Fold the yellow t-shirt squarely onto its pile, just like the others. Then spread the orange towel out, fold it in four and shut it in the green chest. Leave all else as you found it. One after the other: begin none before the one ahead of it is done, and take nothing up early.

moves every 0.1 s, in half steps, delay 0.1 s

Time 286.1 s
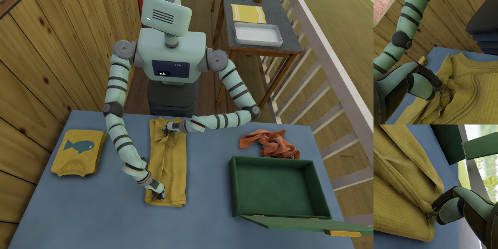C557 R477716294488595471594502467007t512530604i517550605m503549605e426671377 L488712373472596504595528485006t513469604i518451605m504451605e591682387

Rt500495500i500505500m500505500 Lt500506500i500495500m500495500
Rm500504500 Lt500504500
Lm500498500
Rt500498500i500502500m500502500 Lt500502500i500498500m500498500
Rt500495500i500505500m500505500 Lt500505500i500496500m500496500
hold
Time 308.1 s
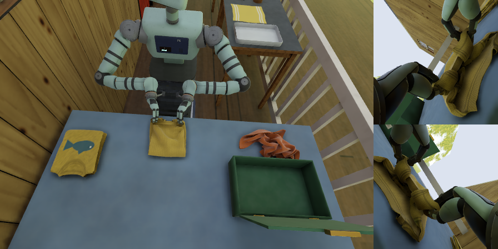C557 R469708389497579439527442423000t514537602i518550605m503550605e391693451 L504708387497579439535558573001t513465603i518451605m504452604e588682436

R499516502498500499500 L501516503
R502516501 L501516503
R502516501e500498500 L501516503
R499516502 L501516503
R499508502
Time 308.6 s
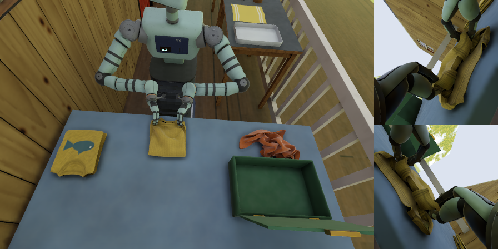C557 R469714389497579438527441424000t514537602i518550605m503550605e391695452 L504714387497579439535558573001t513465603i518451605m504452604e588684437

L499500502
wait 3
R501498503
L501498503
hold
hold
L500498500
R499498502
hold
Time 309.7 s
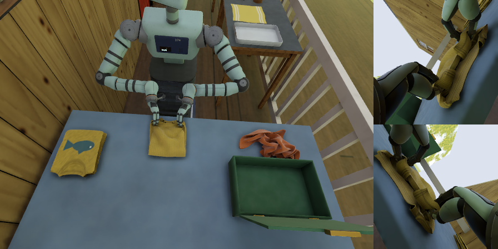C557 R469715389497579438527441424000t514537602i518550605m503550605e391695452 L503715387497579439535558573001t513465603i518451604m504452604e588685438

L501498503
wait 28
R500500500 L500500500
R500504500 L500502500
R501504503 L501504503498498499500
R501504503 L501504503
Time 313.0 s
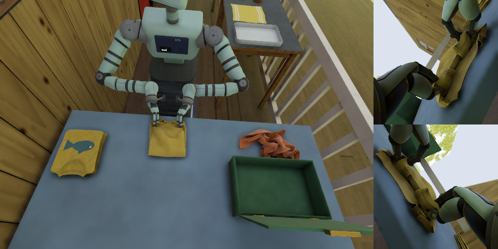C557 R469716388497579438527441424000t514537602i518550605m503550605e391695453 L504716387497579439535559573001t513465603i518451604m504452604e588685438

R499504502 L500502500500500500500
R499504502 L500502500
R501504503 L502504501
R501504503502498501500
R500502500
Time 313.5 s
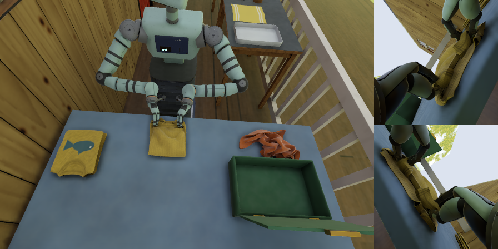C557 R469717389497579438527441424000t514537602i518550605m503550605e391696453 L504717387497579438535559573001t513465603i518451604m504452604e587686438

R500500500500500500500
hold
hold
L499500502
R500500500
R500502500 L502500501
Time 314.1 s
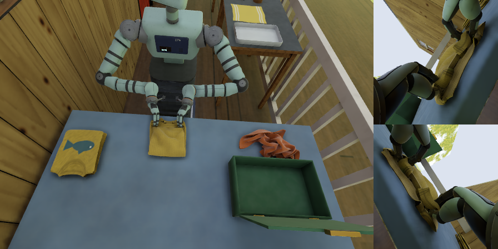C557 R469717389497579438527441424000t514537602i518550605m503550605e391695453 L503717387497579438535559573001t513465603i518451604m504452604e587686438

hold
L500500500
R499502502 L500502500
hold
hold
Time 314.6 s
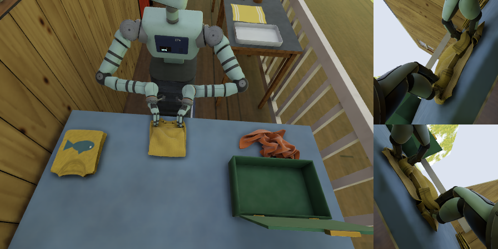C557 R469718389497579438527441424001t514537602i518550605m503550605e391696453 L504718387497579438535559573001t513465603i518451605m504452604e587687438

hold
R498502499
L503502499
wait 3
B498500500
L500500500 B489500500
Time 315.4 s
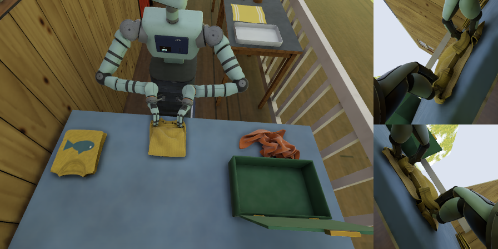C557 R468718389497579438527441424001t514537602i518550605m503550605e391696453 L504718387497579438535559573001t514465603i518451605m504452604e587687438

B476500500
Lm500505498 B467500500
B468500500
B480500500
Lt501488495
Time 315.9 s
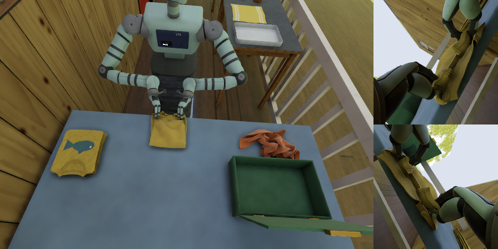C557 R469717404497578438527441424000t514538602i518551605m503550605e391696466 L505717402497578438535559573001t514464602i518450605m503452604e588687451

hold
hold
hold
hold
hold
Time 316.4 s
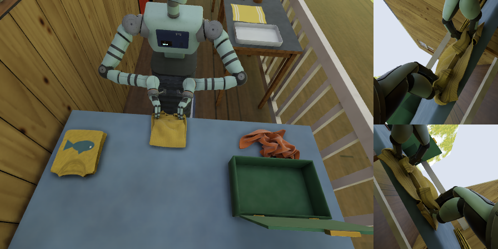C557 R469718402497579438527441424000t514538602i518551605m503550605e392695467 L504718401497579438535559573001t514464603i518450605m503452605e588687452

hold
R500498500 L500498500
hold
hold
R499500509 L502498508
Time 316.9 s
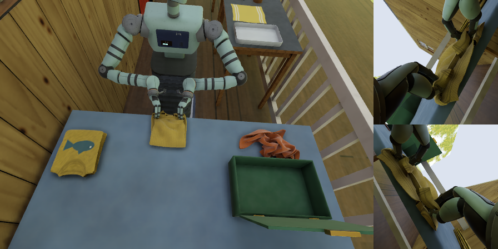C557 R469718402497579438527441424000t514538602i518551605m503550605e392695467 L504718401497579438535559573001t513465603i518450605m503452605e588687452

R500500514 L500498514
R501498517 L501500517
R501498517 L501500517
R501500517 L501498517
R502500516 L500498514
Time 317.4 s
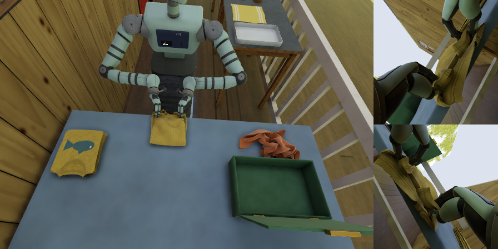C557 R469718405497579438527441424000t514538602i518551605m503550605e391697469 L505718404497579438535559573001t514465603i518450605m503452605e589688453

R501500510 L501500510502500501500
hold
hold
hold
R500496504 L501496503
Rt500506497i500491497m500496498 Lt501493497i500508498m500503499
